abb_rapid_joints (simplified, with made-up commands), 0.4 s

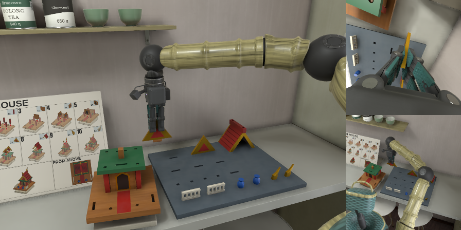R joints 122 8 70 75 -56 -85 -31, 787 143 181, 0 0 -100, 100 1 0, 7. Torso joints 535. Camera -17 289 535, 90 -23 -36, -25 -97 -2
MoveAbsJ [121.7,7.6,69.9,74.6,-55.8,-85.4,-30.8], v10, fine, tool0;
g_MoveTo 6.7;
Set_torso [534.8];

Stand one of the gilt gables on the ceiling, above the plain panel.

MoveAbsJ [125.2,1.8,73.0,72.9,-52.1,-87.3,-23.1], v300, fine, tool0;
g_MoveTo 0.0;
